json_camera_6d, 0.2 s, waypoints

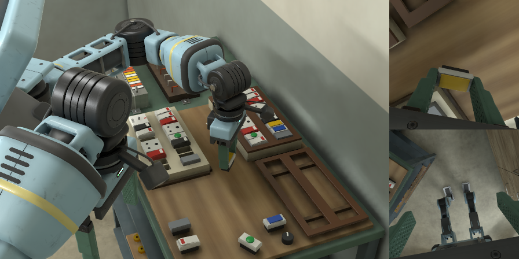R -114 133 779, 2 79 61, -34 58 -74, 110. L 77 63 1304, 2 80 60, -38 56 -74, 44. Base. Camera 934, -2 -80 -60
{"right": {"position": [-0.114, 0.133, 0.779], "rotation": [0.941, 0.191, -0.280, -0.339, 0.577, -0.743], "gripper": 0.110}, "left": {"position": [0.077, 0.063, 1.304], "rotation": [0.926, 0.211, -0.314, -0.378, 0.563, -0.735], "gripper": 0.044}, "base": [0.000, 0.000, 0.000]}

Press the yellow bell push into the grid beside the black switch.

{"right": {"position": [-0.114, 0.133, 0.779], "rotation": [0.941, 0.191, -0.281, -0.339, 0.576, -0.744], "gripper": 0.110}, "left": {"position": [0.047, 0.048, 1.325], "rotation": [0.812, 0.341, -0.473, -0.583, 0.495, -0.644], "gripper": 0.034}, "base": [0.000, 0.000, 0.000]}
